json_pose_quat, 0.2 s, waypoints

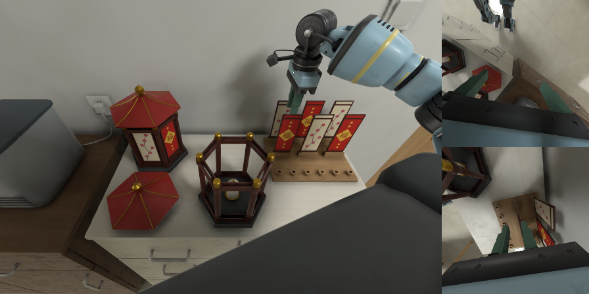R 487 -425 241, -1 0 -100, 92 -38 -1, 25. L 269 226 372, 0 0 -100, 0 100 0, 110. Base. Head -23 46. Camera 109 -31 578, 64 -27 -72, -39 -92 0
{"right": {"position": [0.487, -0.425, 0.241], "rotation": [0.003, -0.832, -0.555, 0.003], "gripper": 0.025}, "left": {"position": [0.269, 0.226, 0.372], "rotation": [0.000, 0.001, -1.000, -0.001], "gripper": 0.110}, "base": [0.000, 0.000, 0.000], "head": [-0.396, 0.798]}

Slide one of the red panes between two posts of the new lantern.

{"right": {"position": [0.490, -0.441, 0.228], "rotation": [0.002, -0.832, -0.555, 0.003]}, "left": {"position": [0.270, 0.226, 0.372], "rotation": [0.001, 0.001, -1.000, -0.001]}, "head": [-0.394, 0.797]}
